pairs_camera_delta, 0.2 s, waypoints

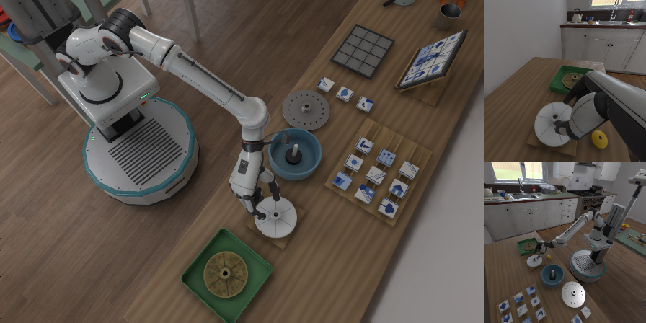R 83 137 1019, 47 65 59, -62 72 -30, 31, tips 21 30 177, 21 103 178, 9 62 105, -14 57 94, -31 56 84. Camera 1092, -3 -41 -91

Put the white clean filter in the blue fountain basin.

position x=+0 y=+1 z=+1 rotation rx=+0.1 ry=+0.0 rz=+0.0 grip=-1 thumb thumb_x=+0 thumb_y=+0 thumb_z=+0 index index_x=+1 index_y=+0 index_z=+0 middle middle_x=+0 middle_y=+0 middle_z=+0 ring ring_x=+0 ring_y=+0 ring_z=+0 little little_x=+0 little_y=+0 little_z=+0
